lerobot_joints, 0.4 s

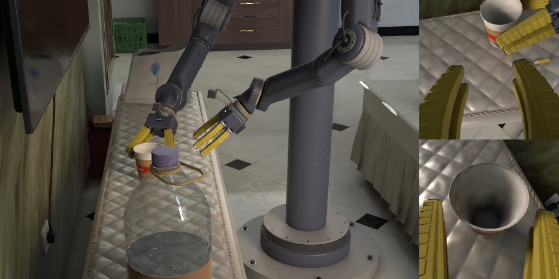R joints 25 7 -58 41 -59 11 -102, 597 7 72, 56 59 -58, 72 -69 -1, 110. L joints 19 32 -79 89 -19 -44 -86, 476 113 134, 71 -30 -64, -39 -92 0, 64. Camera 1168 1697 821, -39 -85 -36, -91 42 -1
{"right_j1.pos": 24.9, "right_j2.pos": 6.9, "right_j3.pos": -57.8, "right_j4.pos": 40.5, "right_j5.pos": -58.7, "right_j6.pos": 11.0, "right_j7.pos": -102.2, "right_grip.pos": 100, "left_j1.pos": 19.4, "left_j2.pos": 32.3, "left_j3.pos": -79.1, "left_j4.pos": 88.8, "left_j5.pos": -18.7, "left_j6.pos": -44.4, "left_j7.pos": -85.5, "left_grip.pos": 58}

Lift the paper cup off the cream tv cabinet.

{"right_j1.pos": 25.0, "right_j2.pos": 0.7, "right_j3.pos": -46.7, "right_j4.pos": 29.9, "right_j5.pos": -58.9, "right_j6.pos": 17.3, "right_j7.pos": -116.6, "right_grip.pos": 64, "left_j1.pos": 19.4, "left_j2.pos": 32.3, "left_j3.pos": -79.1, "left_j4.pos": 88.8, "left_j5.pos": -18.7, "left_j6.pos": -44.4, "left_j7.pos": -85.5, "left_grip.pos": 58}
